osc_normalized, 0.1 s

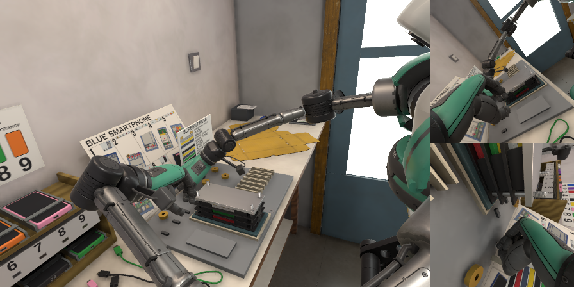R 682 -28 27, 66 -19 -73, 12 98 -14, 0, tips 21 44 81, 17 49 125, 7 44 74, -10 40 66, -22 39 60. L 505 201 166, 0 -35 -94, 1 94 -35, 17, tips 15 -31 125, 23 -63 125, 6 -63 125, -10 -41 66, -21 -39 59. Base. Camera 198 558 494, 47 -79 -38, -87 -48 -9

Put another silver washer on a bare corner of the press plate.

[-0.011, -0.003, 0.001, 0.008, 0.022, 0.006, 1.00, 0.000, 0.000, 0.000, -0.001, 0.010, 0.005, 0.000, 0.000, 0.000, 0.000, 0.000, 0.000, 0.000, 0.000, 0.000, 0.000, 0.000, 0.000, 0.000, 0.000, 0.000, 0.64, 0.000, 0.000, 0.000, 0.000, 0.000, 0.000, 0.000, 0.000, 0.000, 0.000, 0.000, 0.000, 0.000, 0.000, 0.000, 0.000, 0.000, 0.000]
